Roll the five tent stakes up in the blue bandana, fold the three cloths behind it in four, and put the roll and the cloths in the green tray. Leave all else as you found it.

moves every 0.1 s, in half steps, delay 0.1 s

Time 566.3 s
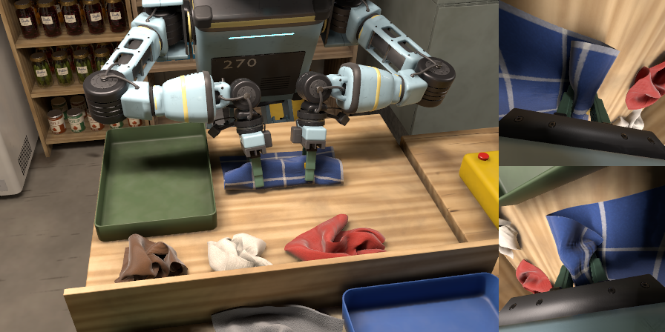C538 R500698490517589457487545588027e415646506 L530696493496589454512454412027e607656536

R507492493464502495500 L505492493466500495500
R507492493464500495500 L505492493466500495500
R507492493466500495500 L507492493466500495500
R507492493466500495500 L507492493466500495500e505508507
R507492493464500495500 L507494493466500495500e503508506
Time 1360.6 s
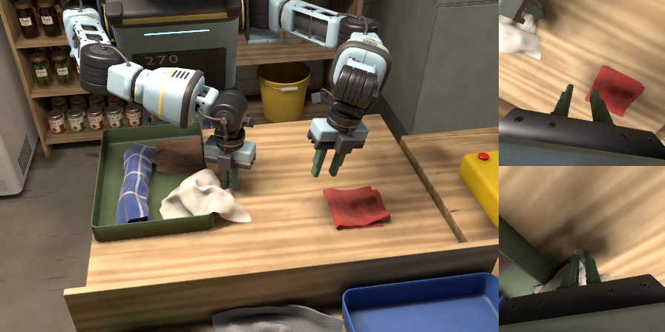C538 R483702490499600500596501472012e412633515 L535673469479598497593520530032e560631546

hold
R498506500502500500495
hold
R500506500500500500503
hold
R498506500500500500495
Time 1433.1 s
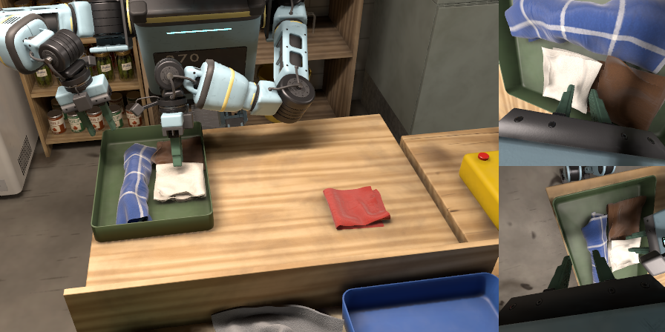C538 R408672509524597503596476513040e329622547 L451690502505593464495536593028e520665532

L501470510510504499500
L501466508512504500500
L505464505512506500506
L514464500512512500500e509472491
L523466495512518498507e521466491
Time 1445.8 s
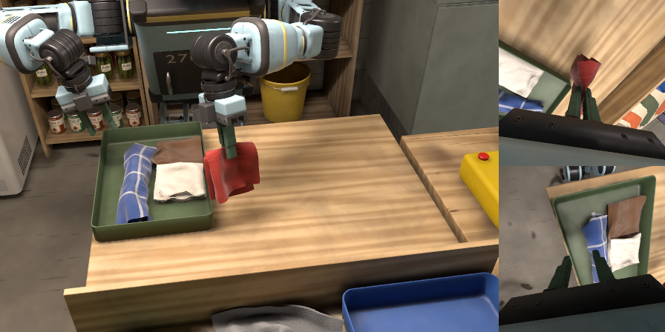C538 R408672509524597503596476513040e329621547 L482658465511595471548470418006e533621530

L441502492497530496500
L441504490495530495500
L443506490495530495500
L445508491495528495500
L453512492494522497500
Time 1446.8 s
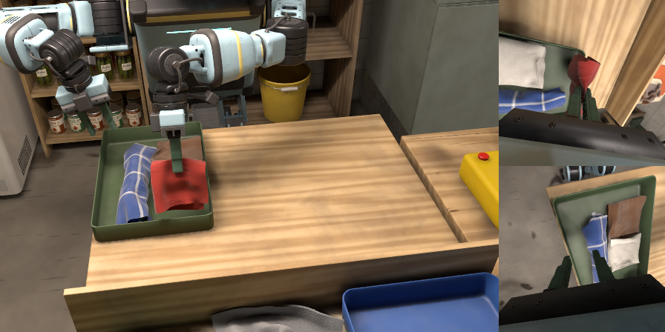C538 R408672509524597503596476513040e329621547 L457664461505591460512460409005e516624529

hold
hold
hold
hold
hold
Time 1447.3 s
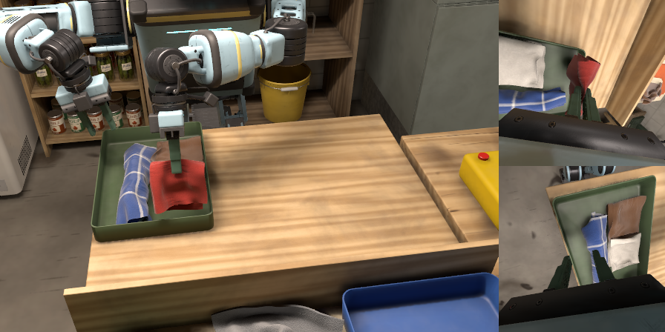C538 R408672509524597503596476513040e329621547 L457664461505592460512460409005e516624529

hold
hold
hold
hold
L499512506
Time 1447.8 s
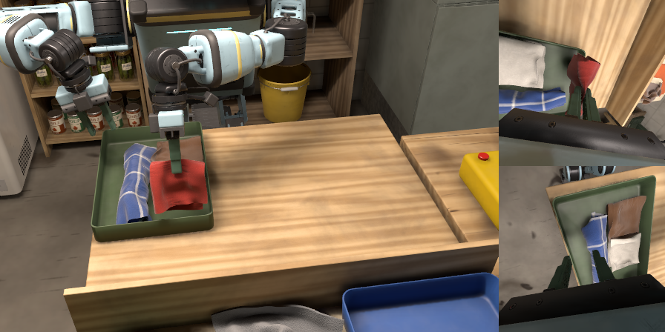C538 R408672509524597503596476513040e329621547 L457664461505592460512460409005e516624529

L496524512
L496530514
L496530512
L497528510498500500500
L497526508
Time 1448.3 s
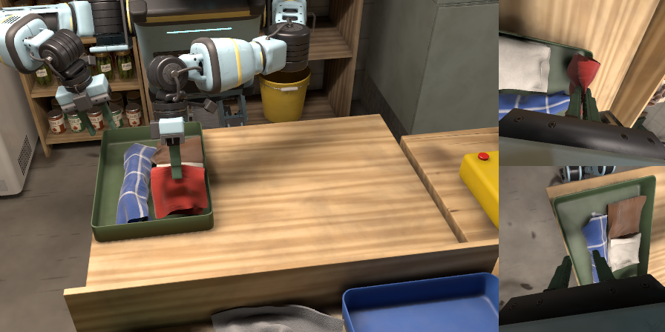C538 R408672509524597503596476513040e329621547 L457670463505591460512460409005e517627528

L499526510498502500500
L498526512
L498522518496500499500
L495520525e512502500
L496520532496500499500
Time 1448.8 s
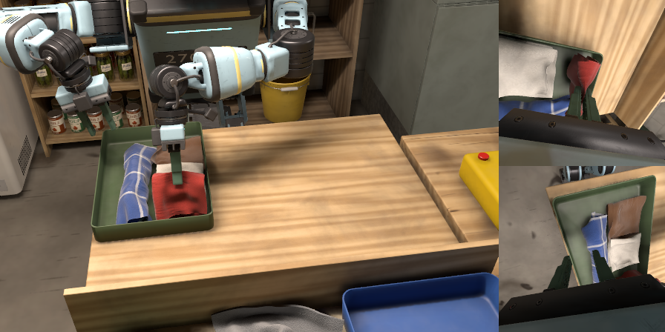C538 R408672509524597503596476513040e329621547 L456677467505590457512457411005e520631528

L495518534496500499500
L497522534496500499500
L495526534496500499500
L498528532496500497500
L498526528496500497500
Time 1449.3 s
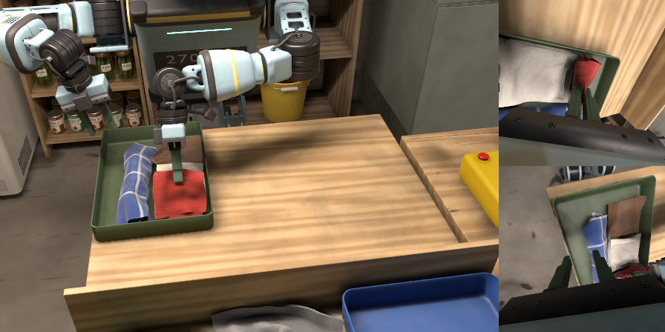C538 R408672509524597503596476513040e329622547 L455684477506588453512453412005e524633528

L498516516
L499506506
hold
hold
L499506506496502499500
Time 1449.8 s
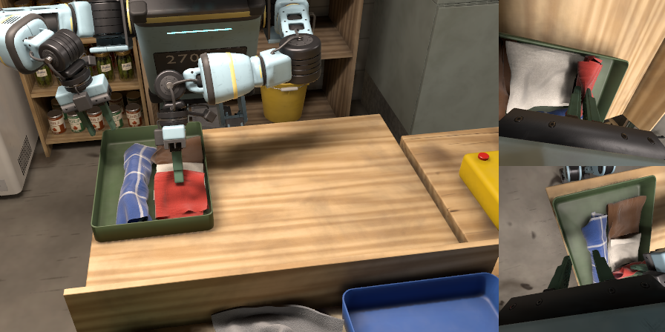C538 R408672509524597503596476513040e329622547 L455686479507588453511452413005e525635528

L498512514
L498516516496500499500
L498514514494500499500
L498514512
L499516510498500500500
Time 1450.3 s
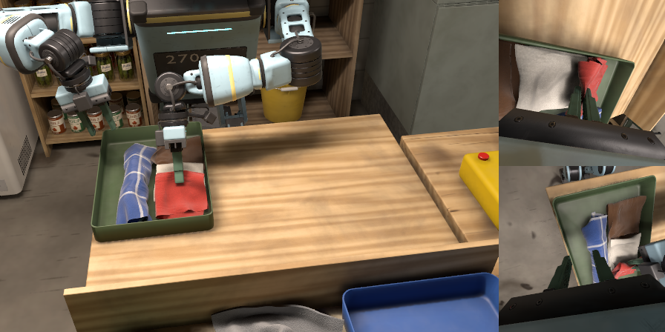C538 R408672509524597503596476513040e329622547 L454690482507586449511448415005e525636528

L499516508498500500500
L499514506e498500500
L499510504498500500500
hold
hold
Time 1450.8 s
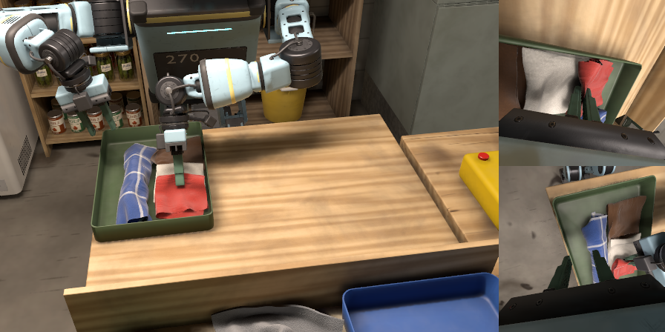C538 R408672509524597503596476513040e329622547 L454693484507585448511447416005e525637528

hold
hold
L500498502500500500510
L499498504500500500515
L499498506
L499496506
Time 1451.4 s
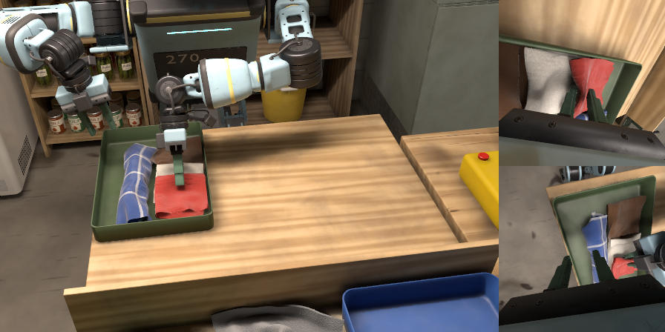C538 R408672509524597503596476513040e329622547 L454693484507585448511447416020e525637528

L499494508
L498492512500500500505
L498488514
L498484512
L498480512504500501500
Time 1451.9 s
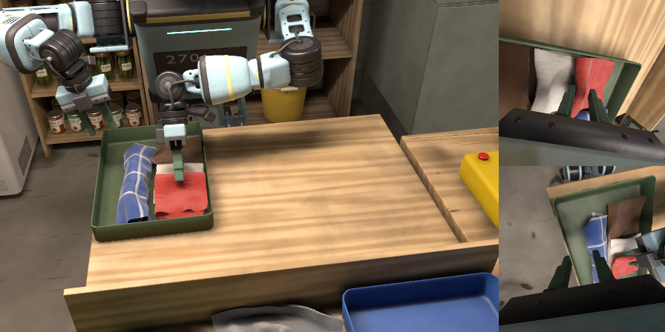C538 R408672509524597503596476513040e329622547 L453691487507585448511447416025e525636528

L498478514508500501500
L500476516510500501500
L498474514510500501503
L500472512508500501500
L505470511510498501505
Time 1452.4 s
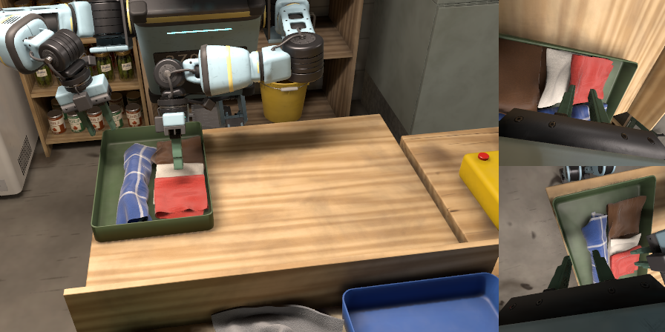C538 R408672509524597503596476513040e329622547 L453684491506589454512454412028e526633528

L511468508514494504500
L518466504519488507504
L522464503521486507500
L524462501521486507504e516484502
L524462501521486507500e520480505
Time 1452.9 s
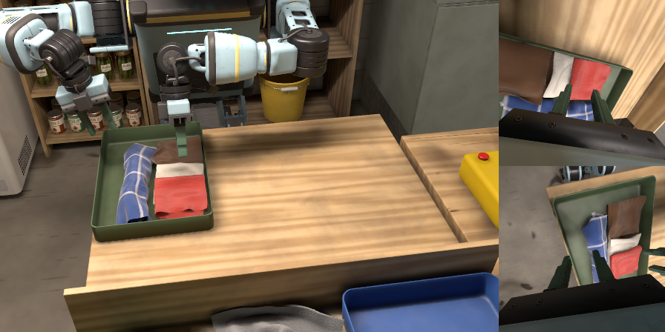C538 R408672509524597503596476513040e329622547 L457675493504595469521468408040e530629528

L524464501519486507500e516484504
L514476500512492504500e506496501
Re500502500 L506496501e502502500
L500500500500500500500
hold
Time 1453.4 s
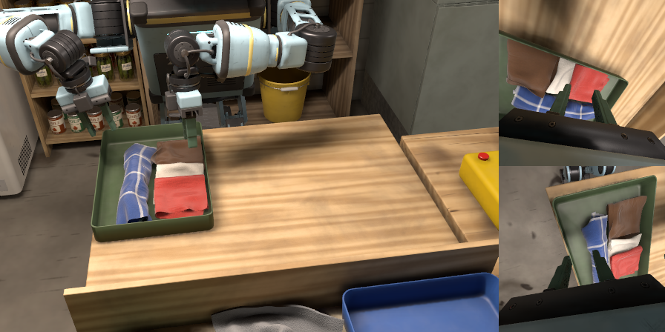C538 R408671509524597503596476513040e329621547 L461668493503598480529480407040e532627529

hold
hold
L533498511504488503503
L566494523505476507507
L579492529507472509500
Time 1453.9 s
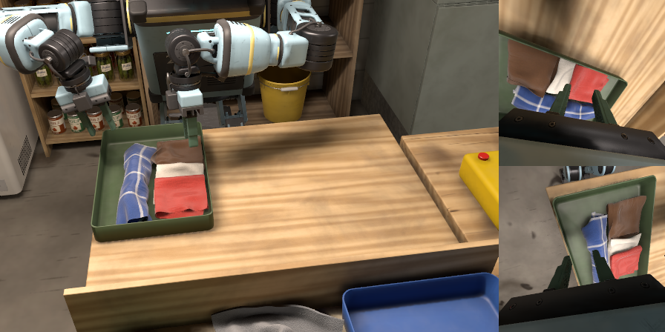C538 R408672509524597503596476513040e329621547 L463668494502598481533481407043e534628529

L577494529509472507504
L575494526509470507500
L575494528509472507504e577504531
L577492529507472507500e574500534
L577492527507472507503e572504538
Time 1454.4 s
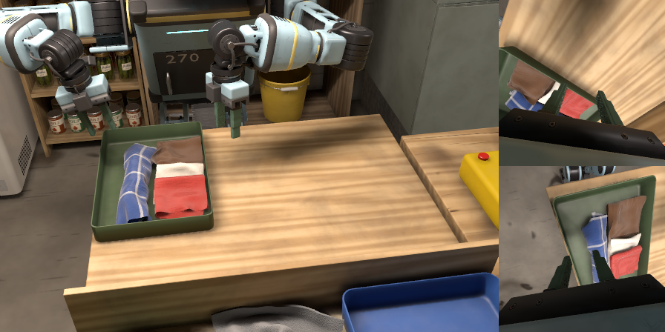C538 R408672509524597503596476513040e329622547 L486666503498599488560492420055e560630537

L577492527509472507500e569504542
L575492526509472507504
L575494526507472507500
L575494526507472507504
L575492528509472509500
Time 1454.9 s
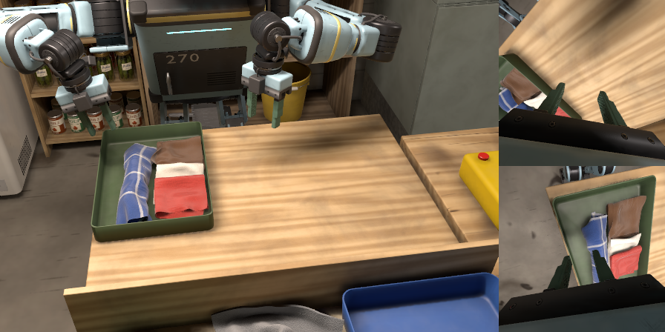C538 R408672509524597503596476513040e329622547 L507664510493600494579502439066e578632550

L575492526509472509504
L575492526507472507500
L571492524507474507500
L542496516505484505500
L513500506
